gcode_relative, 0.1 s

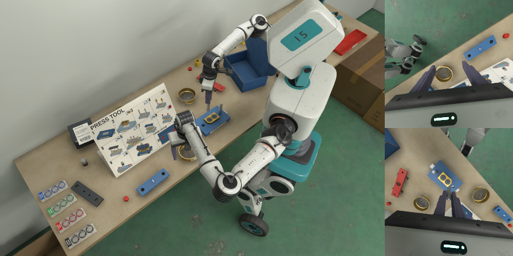R 425 71 1011, -1 -1 -100, -24 97 0, 15. L 380 380 978, 1 0 -100, 71 71 1, 86. Base. Camera 19 979 2172, 28 -51 -82, -88 -48 0

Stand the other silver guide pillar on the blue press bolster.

T1 G91 G1 X1.9 Y8.7 Z-17.9 A0.0 B0.0 C2.4 S0.3
